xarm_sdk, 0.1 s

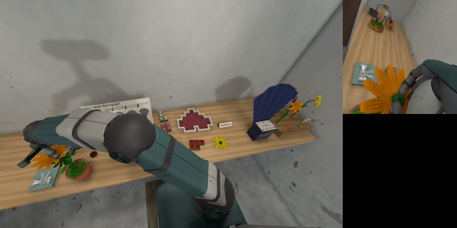R 339 634 265, -8 6 -99, 55 84 0, 8, tips 17 29 106, 19 61 108, 6 44 70. Base. Head -12 49. Camera 17 157 797, 65 -13 -75, -20 -98 0
arm.set_servo_cartesian([339.2, 633.9, 264.9, 179.9, -5.8, 146.9])
arm.set_gripper_position(74)
arm.move_thumb(17.5, 28.8, 106.3)
arm.move_index(18.6, 60.8, 107.9)
arm.move_middle(6.5, 43.5, 70.0)
base.move(0.0, 0.0, 0.0)
head.move(-11.5, 48.7)

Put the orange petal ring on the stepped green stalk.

arm.set_servo_cartesian([339.2, 634.1, 260.7, 179.9, -5.7, 146.9])
arm.set_gripper_position(58)
arm.move_thumb(17.3, 29.6, 105.8)
arm.move_index(18.4, 59.4, 107.2)
arm.move_middle(6.5, 43.6, 69.9)
base.move(-0.1, 0.0, 0.0)
